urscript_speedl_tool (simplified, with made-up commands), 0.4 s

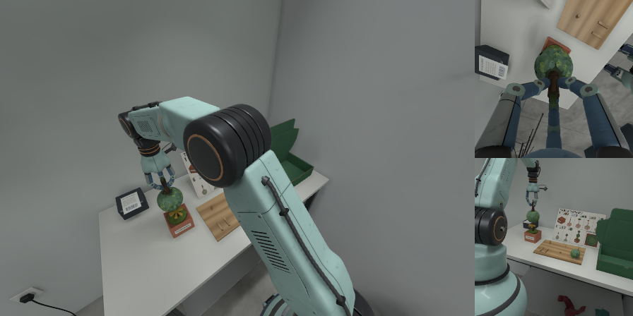R -279 450 414, 0 100 0, 53 0 -84, 15, tips 0 -16 147, 13 7 148, -13 8 148. Base. Camera 747, 0 62 79, 100 0 0

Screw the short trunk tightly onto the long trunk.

speedl(in_tool([0.000, 0.000, 0.005, 0.00, 0.00, 2.08]), a=5)
rq_move(255)
set_thumb([0.000, 0.042, -0.029])
set_index([-0.060, -0.034, -0.047])
set_middle([0.059, -0.034, -0.045])
set_base([0.000, 0.000, 0.000])
